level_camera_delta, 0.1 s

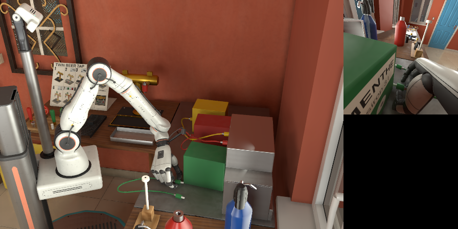R 8 1073 1288, 41 89 -18, -32 -5 -95, 16, tips 25 41 154, 24 94 157, 9 62 105, -14 57 94, -31 56 85. Base. Camera 1072, -1 48 88, 100 2 0

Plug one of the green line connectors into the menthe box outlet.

R499502499500500500499t499501501i500497500m500500501r500500499l500500500 B500500500
